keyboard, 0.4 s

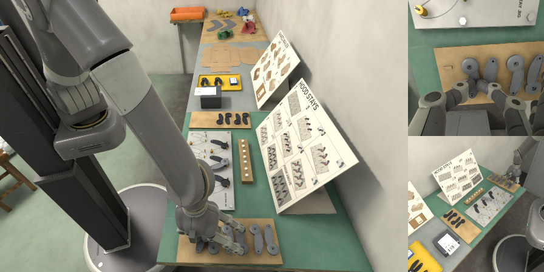R -45 646 257, 2 100 0, 99 -2 -14, 0, tips 0 -13 176, 30 116 164, 0 10 178, -30 115 165. Base. Camera 1485, -4 68 73, 100 6 0

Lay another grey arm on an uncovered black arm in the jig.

> d1 r18 w3 e1 x1 index 0 -2 2 ring 0 -2 0
